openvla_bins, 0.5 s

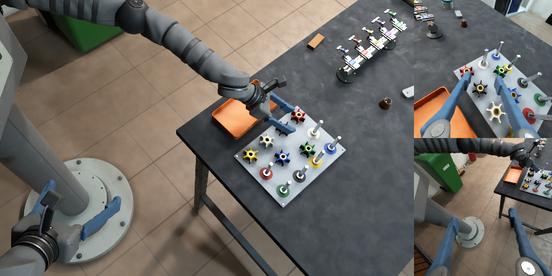R -251 119 721, 11 -35 93, 97 23 -3, 124. L 255 -59 1115, 74 36 58, -7 89 -46, 59. Camera 1846, 4 -45 -89

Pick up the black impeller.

128 128 128 128 128 128 255 127 133 140 128 128 128 122
